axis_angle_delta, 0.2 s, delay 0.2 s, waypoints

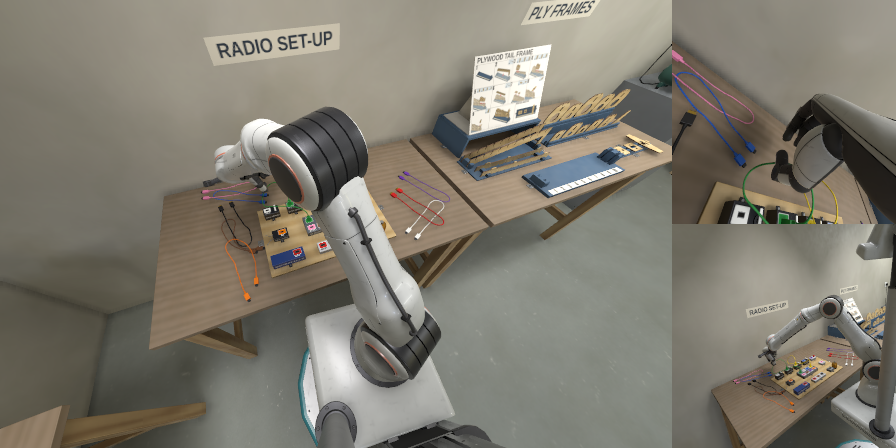R 713 246 92, 15 -21 -96, 99 -4 17, 8, tips 24 45 155, 25 88 156, 9 62 106, -14 57 94, -30 55 85. Base. Camera 13 140 714, 57 -15 -81, -25 -97 0

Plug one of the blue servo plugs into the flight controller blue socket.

position: 0.9 -1.1 -3.8; rotation: 0.79 0.37 -0.48 18.6; gripper: 0.9; thumb: 0.0 0.0 0.0; index: 0.0 0.0 0.0; middle: 0.0 0.0 0.0; ring: 0.0 0.0 0.0; little: 0.0 0.0 0.0
base: 0.0 0.0 0.0
